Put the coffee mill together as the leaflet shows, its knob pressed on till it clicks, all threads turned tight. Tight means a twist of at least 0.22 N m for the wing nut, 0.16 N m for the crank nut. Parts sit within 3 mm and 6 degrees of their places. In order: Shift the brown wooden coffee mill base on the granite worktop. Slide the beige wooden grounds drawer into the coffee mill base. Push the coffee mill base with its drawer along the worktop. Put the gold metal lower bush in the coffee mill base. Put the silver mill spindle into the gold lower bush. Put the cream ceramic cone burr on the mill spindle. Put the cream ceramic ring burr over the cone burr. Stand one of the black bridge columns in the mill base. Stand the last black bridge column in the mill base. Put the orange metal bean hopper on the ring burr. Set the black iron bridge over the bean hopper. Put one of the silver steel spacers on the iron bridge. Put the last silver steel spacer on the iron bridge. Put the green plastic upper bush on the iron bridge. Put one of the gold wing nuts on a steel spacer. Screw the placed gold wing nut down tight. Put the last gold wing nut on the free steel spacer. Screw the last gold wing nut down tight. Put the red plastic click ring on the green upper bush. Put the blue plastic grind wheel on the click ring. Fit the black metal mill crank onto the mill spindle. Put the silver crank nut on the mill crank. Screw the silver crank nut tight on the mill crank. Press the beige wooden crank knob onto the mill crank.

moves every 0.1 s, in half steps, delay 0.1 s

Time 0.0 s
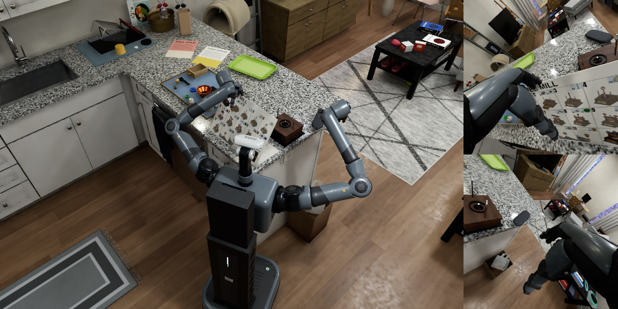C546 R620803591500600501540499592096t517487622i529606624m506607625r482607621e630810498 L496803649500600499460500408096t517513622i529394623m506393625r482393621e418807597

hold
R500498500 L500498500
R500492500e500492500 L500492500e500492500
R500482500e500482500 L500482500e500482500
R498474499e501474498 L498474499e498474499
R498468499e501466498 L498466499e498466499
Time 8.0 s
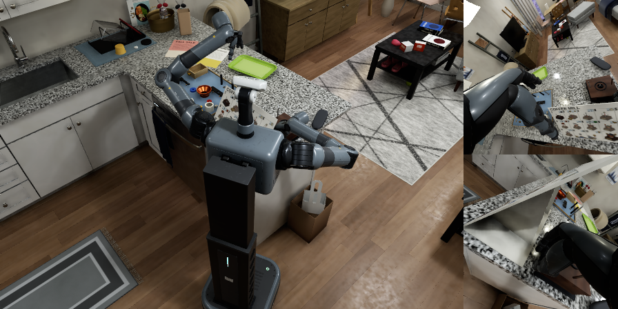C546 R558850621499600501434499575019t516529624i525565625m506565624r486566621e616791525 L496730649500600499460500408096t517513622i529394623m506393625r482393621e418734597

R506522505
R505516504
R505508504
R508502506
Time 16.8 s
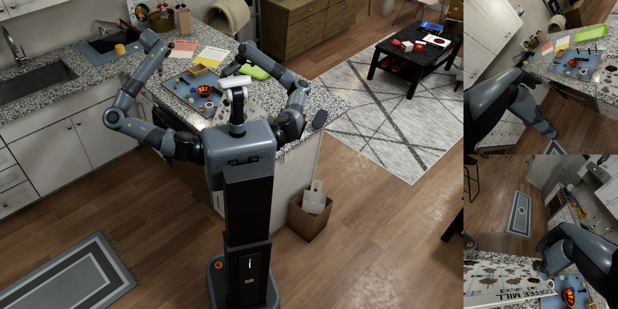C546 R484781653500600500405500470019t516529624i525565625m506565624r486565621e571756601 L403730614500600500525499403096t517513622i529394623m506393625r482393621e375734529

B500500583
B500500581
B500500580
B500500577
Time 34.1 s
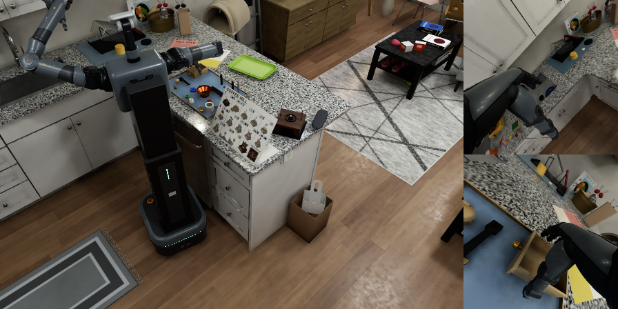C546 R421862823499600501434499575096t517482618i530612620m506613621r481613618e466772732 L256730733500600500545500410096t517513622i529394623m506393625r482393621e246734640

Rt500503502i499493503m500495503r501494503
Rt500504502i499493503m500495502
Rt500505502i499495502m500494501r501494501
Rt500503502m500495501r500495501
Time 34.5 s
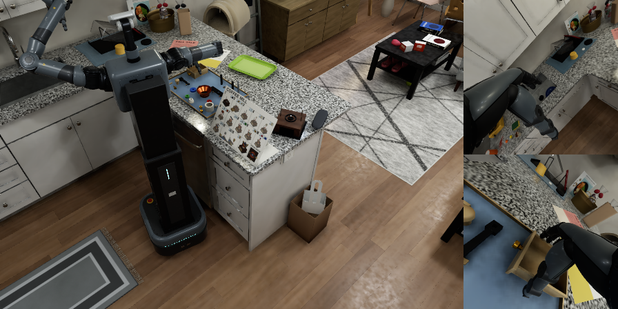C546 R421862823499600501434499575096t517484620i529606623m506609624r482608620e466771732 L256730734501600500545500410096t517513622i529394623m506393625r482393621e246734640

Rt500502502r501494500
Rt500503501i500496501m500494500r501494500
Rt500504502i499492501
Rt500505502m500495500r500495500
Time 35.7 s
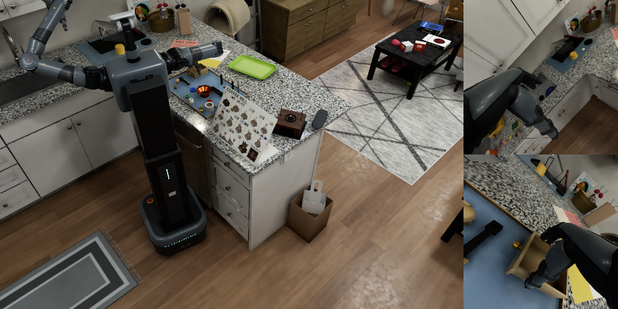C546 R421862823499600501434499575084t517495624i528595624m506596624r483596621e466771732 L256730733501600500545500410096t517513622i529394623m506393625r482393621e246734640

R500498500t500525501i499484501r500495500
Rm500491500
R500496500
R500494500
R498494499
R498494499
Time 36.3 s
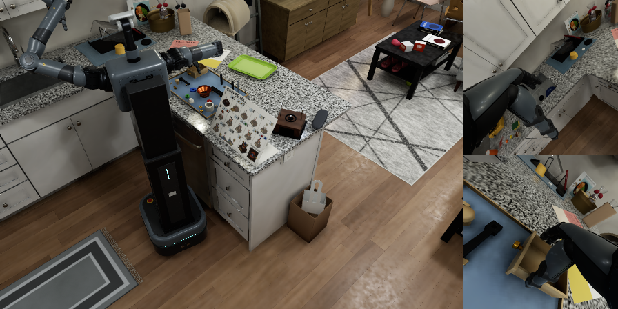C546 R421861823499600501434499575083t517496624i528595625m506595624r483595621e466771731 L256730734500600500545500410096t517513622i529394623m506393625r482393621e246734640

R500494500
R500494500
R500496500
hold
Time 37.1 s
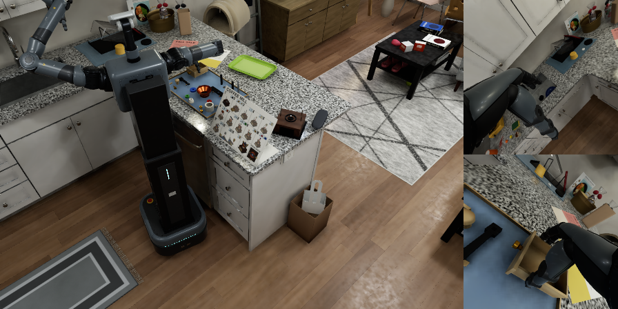C546 R421859823499600501434499575083t517496624i528595625m506595624r483595621e467770731 L256730734501600500545499410096t517513622i529394623m506393625r482393621e246734640

R498448499
R500426500e513452493
R500412500e514440489
R500406497
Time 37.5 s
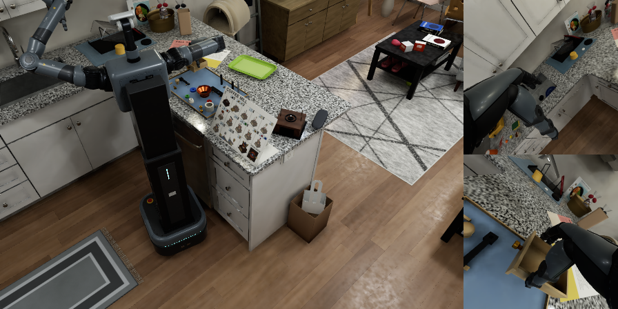C546 R421845823499600502434498575083t517496624i528595625m506595624r483595621e469763730 L256730734500600500545499410096t517513622i529394623m506393625r482393621e246734640

R500402497
R500400500
R500400500
R500402500
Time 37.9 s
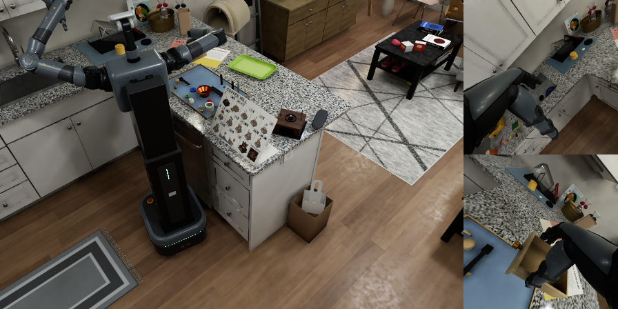C546 R421824822499600502434498575083t517496624i528595625m506595624r483595621e472751727 L256730733501600500545500410096t517513622i529394623m506393625r482393621e246734640

R500402500
R500404500
R500408500
R500422500t502525502m500492500r500495501
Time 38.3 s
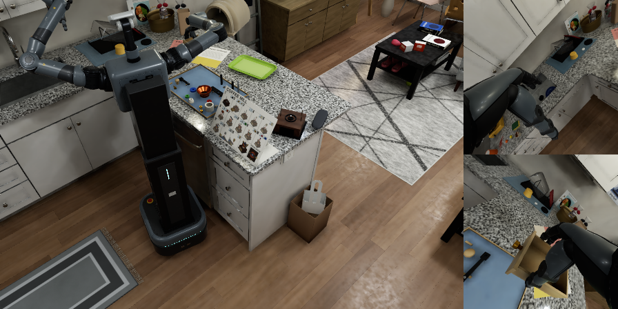C546 R421802822499600502434498575083t517496624i528595625m506595624r483595621e473742723 L256730734500600500545500410096t517513622i529394623m506393625r482393621e246734640

R501442498
R500468500
hold
R500500500
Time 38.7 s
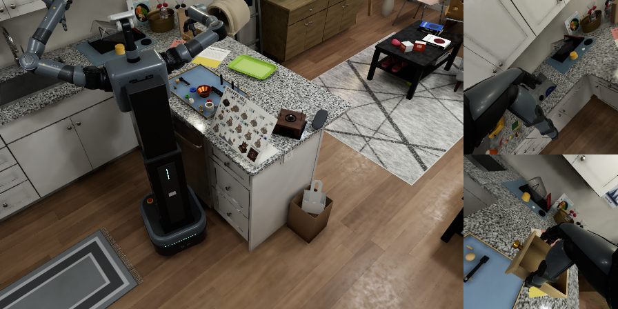C546 R421792822499600501434499575083t517496624i528595625m506595624r483595621e473739722 L256730733501600500545500410096t517513622i529394623m506393625r482393621e246734640

hold
R500498500
R498488499
R498476499
R500466500
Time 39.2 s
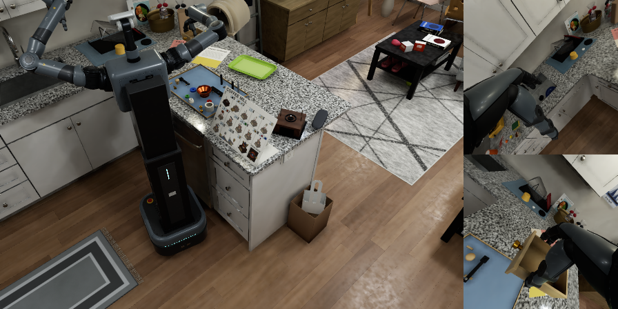C546 R421791822499600501434499575083t517496624i528595625m506595624r483595621e473738722 L256730734500600500545500410096t517513622i529394623m506393625r482393621e246734640

R501464498
R501476498
hold
hold
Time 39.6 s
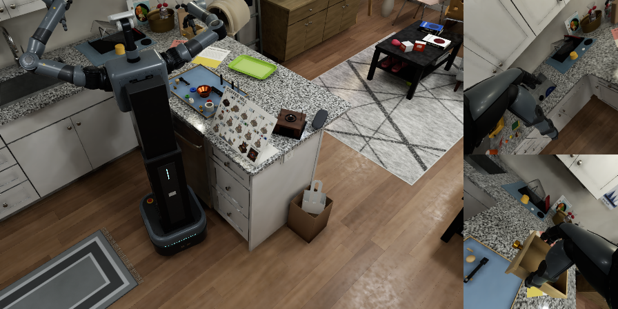C546 R421785822499600501434499575083t517496624i528595625m506595624r483595621e473737722 L256730733501600500545500410096t517513622i529394623m506393625r482393621e246734640

hold
B498500501
Rt500525501r500496500 B493500502
B485500504
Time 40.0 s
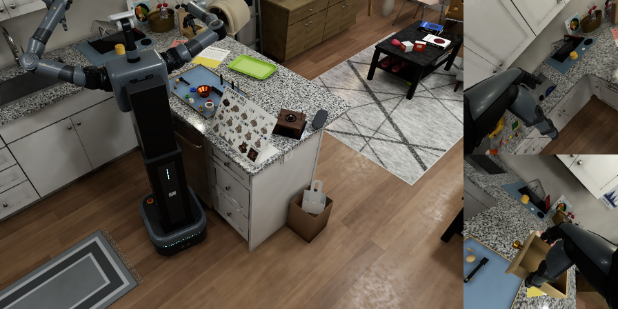C546 R421785822499600501433499575083t517496624i528595625m506595624r483595621e473737721 L256730733501600500545499411096t517513622i529394623m506393625r482393621e246734640

B477500506
B470500508
B463500510
B456499512
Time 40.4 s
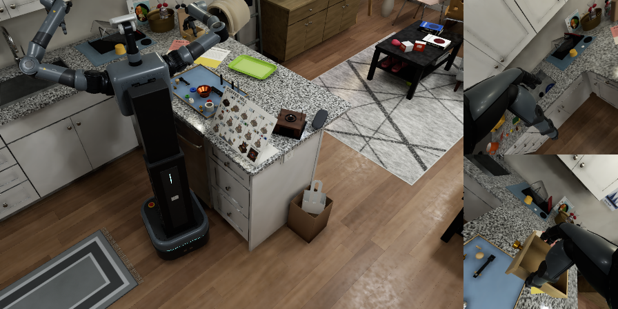C546 R422785813499600501432499573083t517496624i528595625m506595624r483595621e475737715 L259730721501600499546499411096t517513622i529394623m506393625r482393621e250734629

B450499514
B446499514
B441499514
B437499516
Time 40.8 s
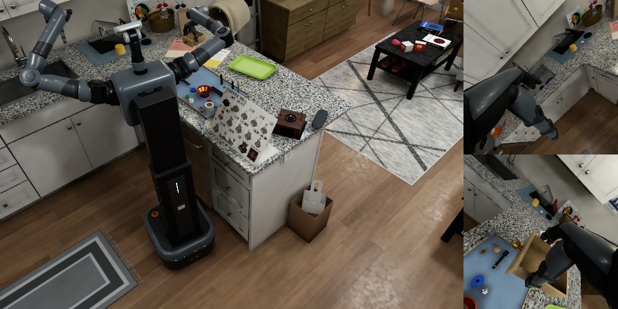C546 R425785795499600501429499570083t517496624i528595625m506595624r483595621e482737700 L266730696501600500550499414096t517513622i529394623m506393625r482393621e260734605

B434499517
B431499518
B430499519
B430499519
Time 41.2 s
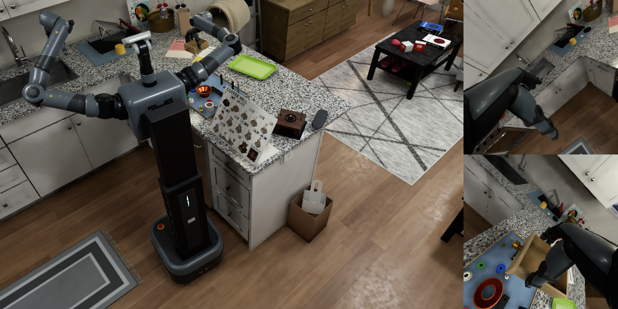C546 R431785770499600501425499566083t517496624i528595625m506595624r483595621e493737680 L278730663501600500555499416096t517513622i529394623m506393625r482393621e276734573

R500498500 B431499518
B432499518
B434499518
B437499517
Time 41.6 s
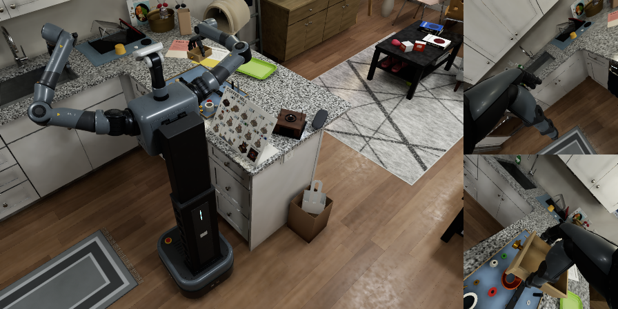C546 R438784746499600501421498562083t517496624i528595625m506595624r483595621e505737659 L291730630501600500560500420096t517513622i529394623m506393625r482393621e295734540

B441499516
B446499514
B451499512
B457499510
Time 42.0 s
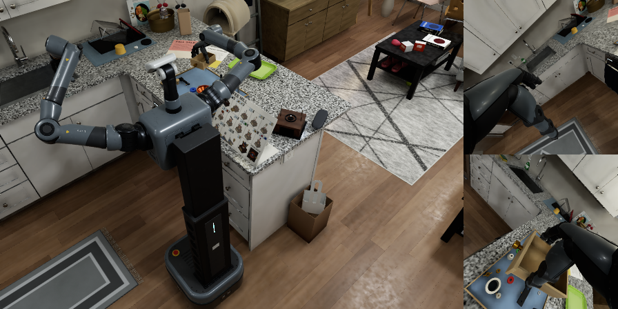C546 R445784726499600501419498558083t517496624i528595625m506595624r483595621e516737642 L304730603500600500563500423096t517513622i529394623m506393625r482393621e312734513

B464499509
B470500507
B478500505
B485500504
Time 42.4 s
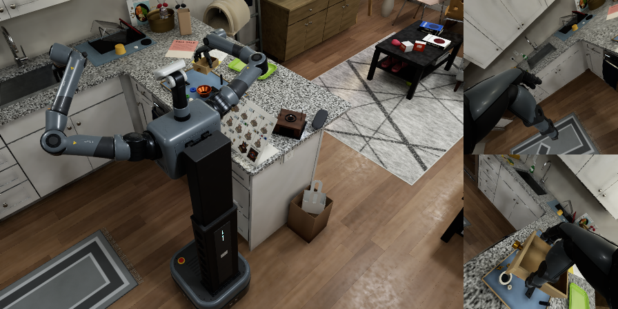C546 R450784715499600501417498556083t517496624i528595625m506595624r483595621e523737632 L312730588500600500565500424096t517513622i529394623m506393625r482393621e324734496

hold
B499500497
B500500488
B500500475
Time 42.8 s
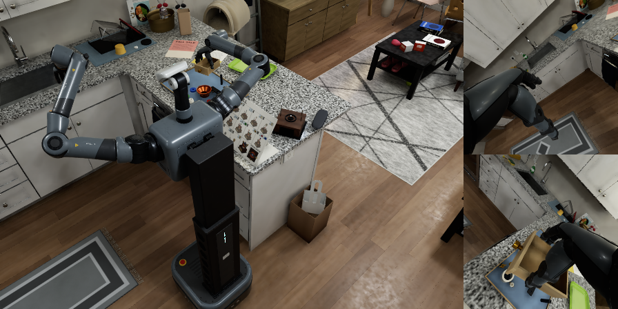C546 R452784713499600501417498556083t517496624i528595625m506595624r483595621e526737629 L313730586501600500565500424096t517513622i529394623m506393625r482393621e327734493

R506500499 L504498501 B500500463
R510498498 B500500452
B500500444
R504500501t502524502i499484501 B500500437
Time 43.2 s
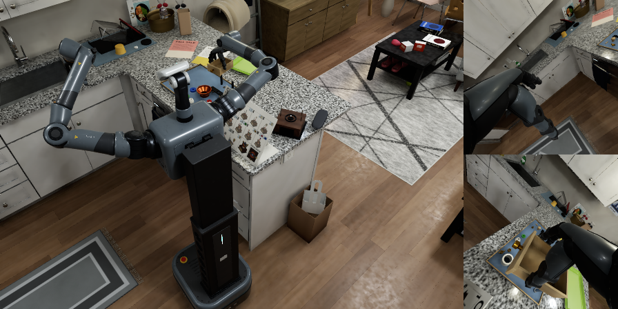C546 R475784711499600501425499566083t517496624i528595625m506595624r483595621e536737621 L322730603501600500556500417096t517513622i529394623m506393625r482393621e324734506

L500502503 B500500431
B500500426
R501498498 B500500423
B500500422
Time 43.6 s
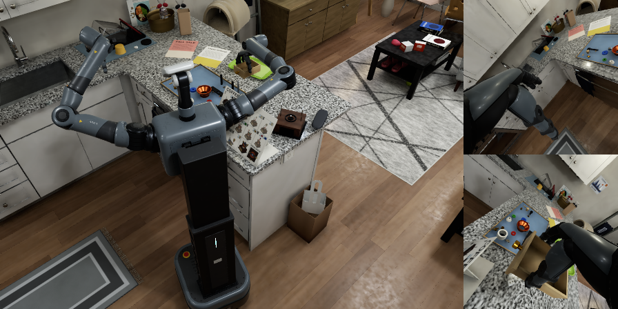C546 R514785703499600501440499580083t517495624i528595625m506595625r483595621e554737601 L342730629501600500537499407096t517513622i529394623m506393625r482393621e323734533

B500500424
B500500427
B500500432
B500500438
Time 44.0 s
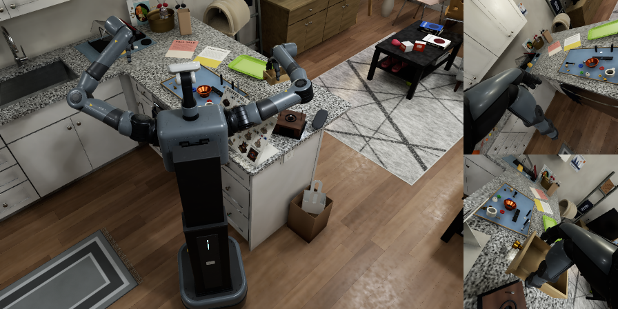C546 R554785683499600501460498592083t517495624i528595625m506595625r483595621e569737575 L369730651500600499514499401096t517513622i529394623m506393625r482393621e328734563

R496498499 B500500446
B500500455
R497498500 L497498497 B500500466
B500500478
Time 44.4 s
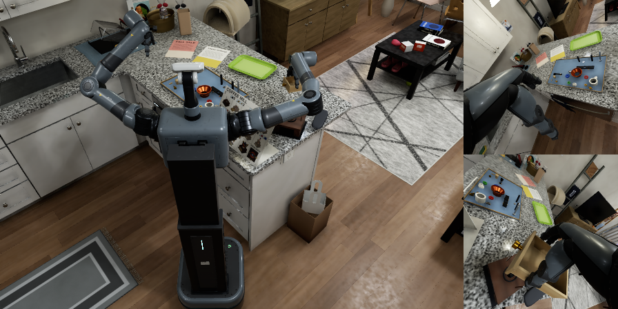C546 R577785665500600502475498597083t517495624i528595625m506595625r483595621e576737554 L390730663500600499498499400096t517513622i529394623m506393625r482393621e337734583

R496498502 B500500489
R493498502 L493502499
hold
Rt500525502i499484501
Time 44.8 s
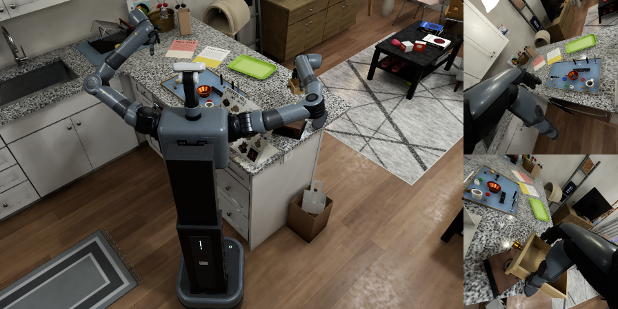C546 R581785661500600502478498598083t517495624i528595625m506595625r483595621e577737549 L394730665500600499495499400096t517513622i529394623m506393625r482393621e339734588

hold
hold
hold
hold
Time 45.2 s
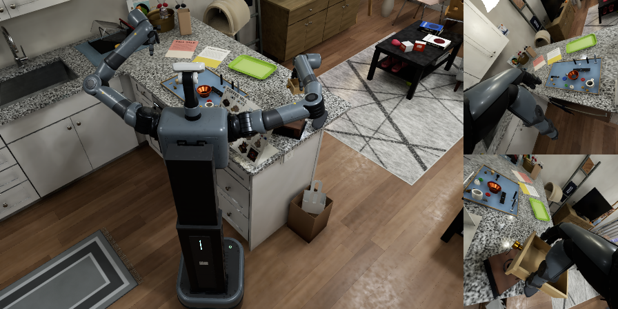C546 R581785661500600502478498598083t517495624i528594625m506595625r483595621e577737549 L394730664500600500495500400096t517513622i529394623m506393625r482393621e339734588

hold
R495502491500494500500
R489506481500488500500
R487510472500482500500
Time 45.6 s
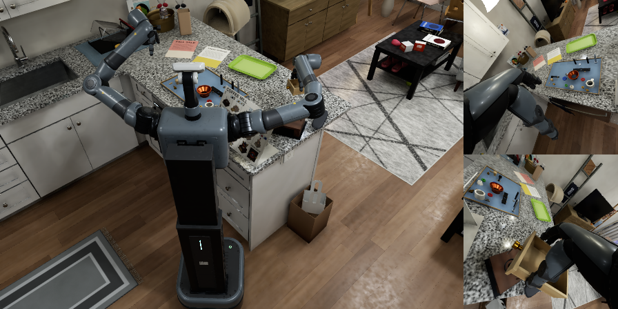C546 R580785660500600502475498597083t517495624i528594625m506595625r483595621e577737548 L393730665500600499495499400096t517513622i529394623m506393625r482393621e339734588

R485516462500478500500
R483520461500474500500
R480522461500472500500
R482524462499470502500
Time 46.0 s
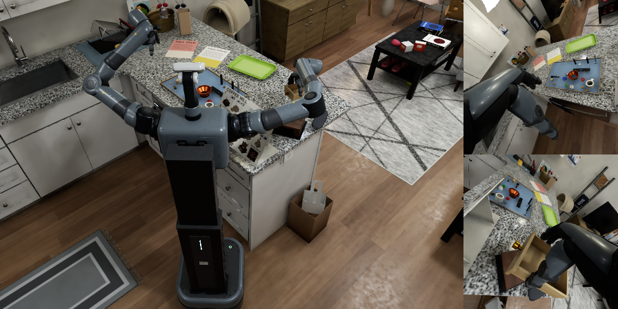C546 R577789653500600502458498591083t517495624i528594625m506595625r483595621e576732544 L394730664500600500495500400096t517513622i529394623m506393625r482393621e339734588

R483528463499470502500
R484530466500472500500
R485530470500472500500
R486530473499470502500t502525502i499485501
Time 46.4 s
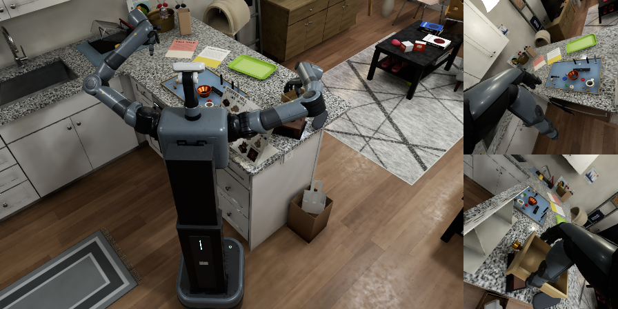C546 R573795645500600502439498579083t517495624i528594625m506595625r483595621e574729542 L394730665500600499495499400096t517513622i529394623m506393625r482393621e339734588

R486532476499470502500
R488534477502472501500
R488538480500472500500
R487542482500472500500
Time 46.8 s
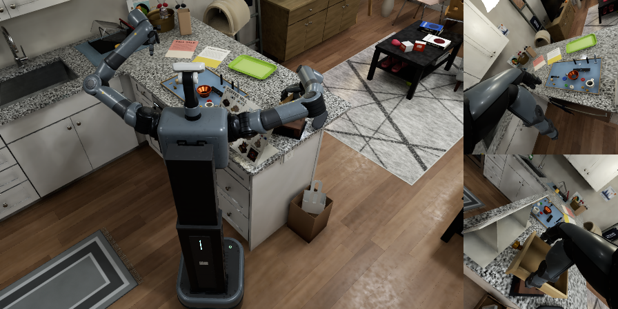C546 R570803640499600503423497563083t517495624i528594625m506595625r483595621e575730542 L394730664500600500495500400096t517513622i529394623m506393625r482393621e339734588

R488542483500472500500
R487546484500472500500
R487552484500474500500
R485562483500480500500
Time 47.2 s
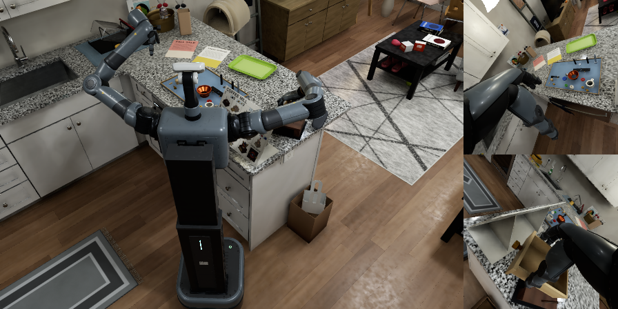C546 R567813636498600503411497545083t517495624i528594625m506595625r483595621e577735545 L394730664500600500495500400096t517513622i529394623m506393625r482393621e339734588

R482572481500490500500
R479578481500496500500
R480578484
R486580486500500500500
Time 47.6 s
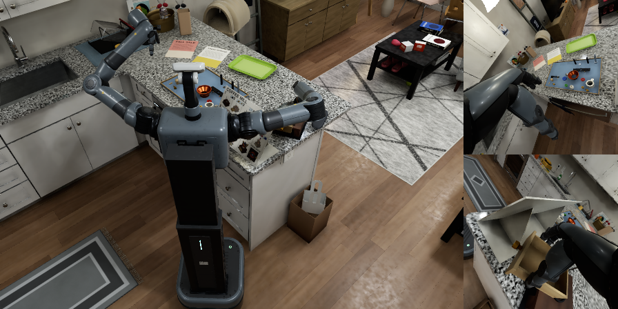C546 R563830632498600502408497538083t517495624i528594625m506595625r483595621e578741547 L394730664500600500495500400096t517513622i529394623m506393625r482393621e339734588

R489582491
R494582495
R497580497
R498570499
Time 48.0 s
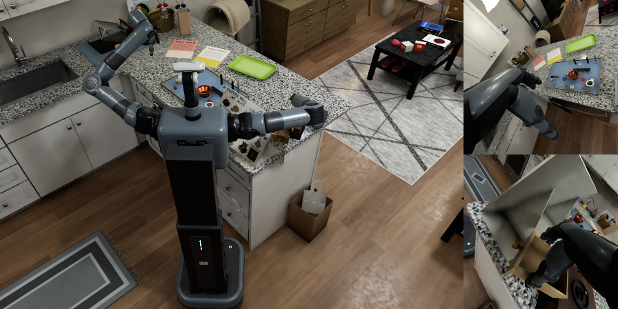C546 R561848631498600502408497538083t517495624i528594625m506595625r483595621e579750550 L394730664500600500495500400096t517513622i529394623m506393625r482393621e339734588

R498560499
R498540499e498524512
R500524500e499508507
R502510501
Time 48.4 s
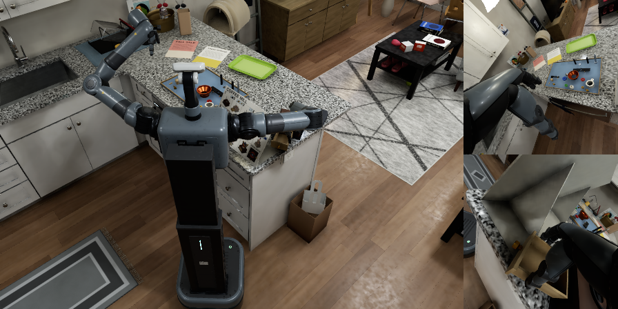C546 R561860631498600502408497538083t517495624i528594625m506595625r483595621e579759553 L394730664500600500495500400096t517513622i529394623m506393625r482393621e339734588

hold
hold
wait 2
R500498500500498500500
R503500503500496500500
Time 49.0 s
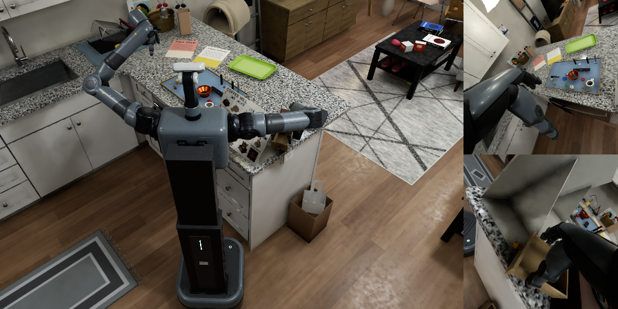C546 R561861631498600502408497538083t517495624i528594625m506595625r483595621e579760554 L394730664500600500495500400096t517513622i529394623m506393625r482393621e339734588

R505500504500494500500
R503498503500494500500
R503498503500494500500
R504500501500494500500
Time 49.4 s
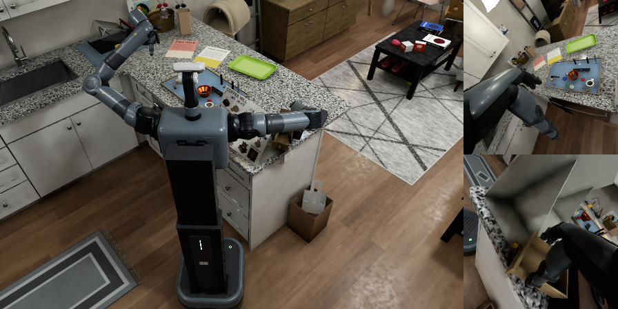C546 R562861631498600502406497534083t517495624i528594625m506595625r483595621e579761555 L394730664500600500495500400096t517513622i529394623m506393625r482393621e339734588

R504500501500494500500
R503500503500494500500
R503498505
R505498509
